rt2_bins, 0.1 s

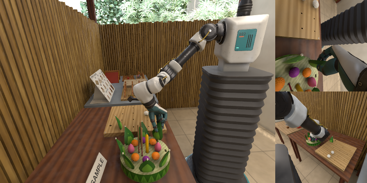R 375 -443 82, 39 17 -91, -84 48 -27, 9, tips 15 35 124, 24 59 125, 6 59 125, -11 43 56, -22 42 51. Base. Camera 959 -391 493, -91 -23 -33, -23 97 -4

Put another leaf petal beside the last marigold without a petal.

0 128 128 127 128 128 128 255 128 128 128 128 128 128 128 128 128 128 128 128 128 128 128 128 128 128
